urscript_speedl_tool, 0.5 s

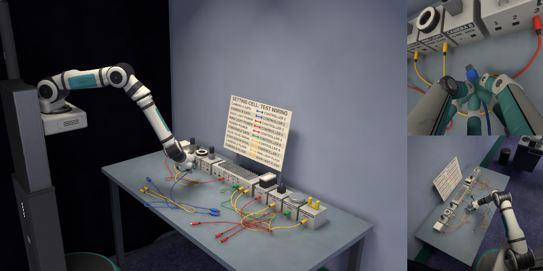R -66 831 1796, 30 68 67, -28 74 -61, 2, tips 0 -8 145, 11 -4 146, 7 7 146, -7 7 146, -11 -4 146. Base. Camera 1748, 0 34 94, 100 0 0

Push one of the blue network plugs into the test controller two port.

speedl(in_tool([0.148, 0.018, 0.120, 0.12, 0.59, 0.52]), a=5)
rq_move(255)
set_thumb([0.000, 0.000, 0.000])
set_index([0.000, 0.000, 0.000])
set_middle([0.000, 0.000, 0.000])
set_ring([0.000, 0.000, 0.000])
set_little([0.000, 0.000, 0.000])
set_base([0.000, 0.000, 0.000])
